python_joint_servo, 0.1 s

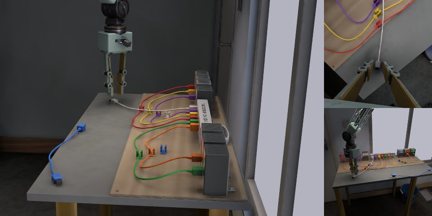R joints -57 60 79 0 40 -75, 537 773 865, 0 0 -100, -75 -66 0, 36. Torso joints 222. Base. Camera 820 -1160 1330, -4 96 -27, 100 5 3
arm.servo_j([-0.991, 1.053, 1.387, 0.000, 0.702, -1.303])
arm.gripper.move(0.036)
torso.move(0.222)
base.move(0.000, 0.000, 0.000)

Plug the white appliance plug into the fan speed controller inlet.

arm.servo_j([-0.989, 1.064, 1.384, 0.004, 0.694, -1.305])
